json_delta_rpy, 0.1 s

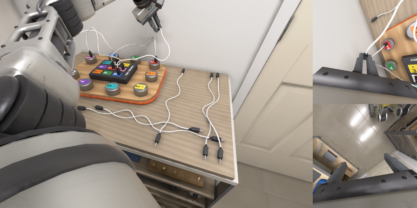R 343 -381 292, 0 0 -100, 0 100 0, 110. L 560 587 231, 57 6 -82, -82 17 -55, 12. Base. Head 49 44. Camera 94 62 424, 48 55 -69, 75 -66 0

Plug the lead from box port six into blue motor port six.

{"left": {"position": {"x": -10.4, "y": 12.7, "z": 10.2}, "rotation": {"roll": -4.9, "pitch": -1.5, "yaw": 7.3}, "grip": 0.00}}
